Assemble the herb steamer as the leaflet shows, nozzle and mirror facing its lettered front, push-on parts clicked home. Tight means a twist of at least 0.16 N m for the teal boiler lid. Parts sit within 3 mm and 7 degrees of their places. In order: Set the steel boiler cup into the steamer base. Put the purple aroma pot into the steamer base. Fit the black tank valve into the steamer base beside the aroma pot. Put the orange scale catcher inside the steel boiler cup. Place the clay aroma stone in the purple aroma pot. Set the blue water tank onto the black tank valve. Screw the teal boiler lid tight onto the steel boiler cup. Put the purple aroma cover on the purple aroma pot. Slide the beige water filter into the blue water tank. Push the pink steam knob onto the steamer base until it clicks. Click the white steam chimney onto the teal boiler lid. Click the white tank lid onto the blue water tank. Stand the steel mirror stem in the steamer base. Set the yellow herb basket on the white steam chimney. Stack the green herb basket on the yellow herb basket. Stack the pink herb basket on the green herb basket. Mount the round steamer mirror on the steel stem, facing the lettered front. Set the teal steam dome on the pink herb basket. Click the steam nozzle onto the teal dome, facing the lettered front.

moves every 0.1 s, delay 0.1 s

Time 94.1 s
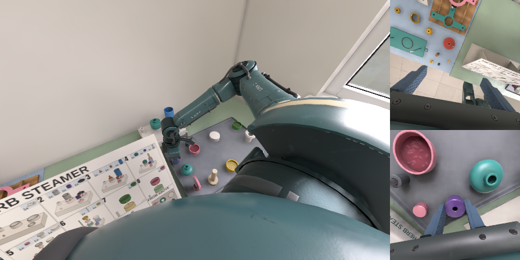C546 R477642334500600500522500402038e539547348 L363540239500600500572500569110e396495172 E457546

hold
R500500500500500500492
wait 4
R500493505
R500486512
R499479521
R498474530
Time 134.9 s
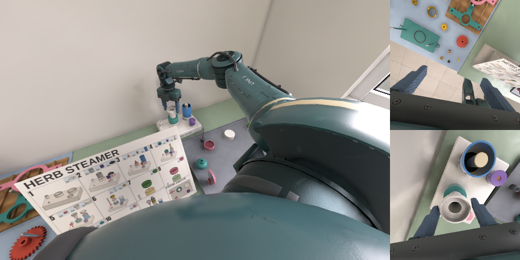C546 R468612393500600500593500463065e525539347 L363541239500600500572500569110e396495172 E457546

R507480498
R519484496
R531488493500500500508
R541496491
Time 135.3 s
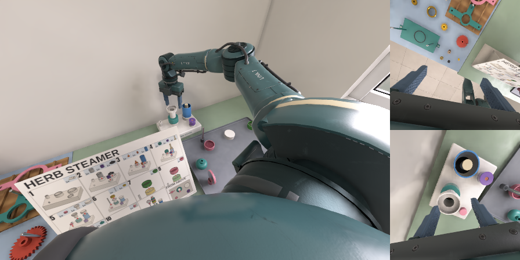C546 R474605392500600500593500463065e531536348 L363541239500600500572500569110e396495172 E457546

R547505490
R548512490
R547517489
R545520489500500500500
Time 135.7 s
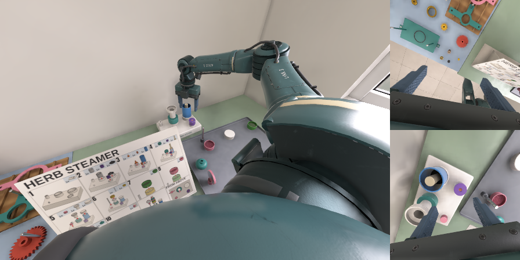C546 R497609387500600500593500463073e557536346 L363541239500600500572500569110e395495172 E457546

R545522490
R544524490
R543525490
R543526490
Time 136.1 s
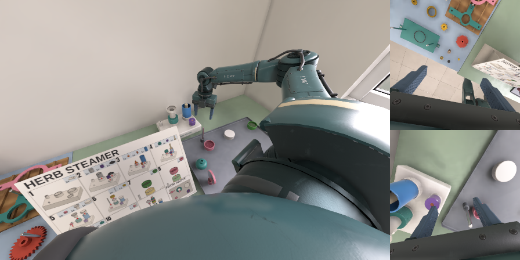C546 R516619382500600500593500463073e574540340 L363541239500600500572500569110e395495172 E457546

R543526490
R544526490
R543524491
R542522491
